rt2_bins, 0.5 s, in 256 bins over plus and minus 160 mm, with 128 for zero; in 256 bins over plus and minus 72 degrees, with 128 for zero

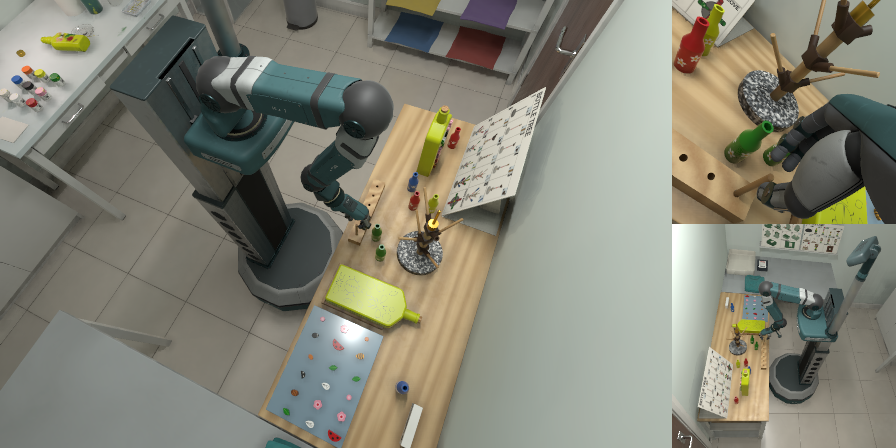R 366 3 131, 1 0 -100, 100 -4 1, 24, tips 15 28 124, 21 66 125, 4 66 125. Base. Camera 550 -421 1163, -21 35 -91, 91 41 -6

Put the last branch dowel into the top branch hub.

0 128 127 104 128 128 128 191 128 128 128 128 128 128 128 128 128 128 128 128
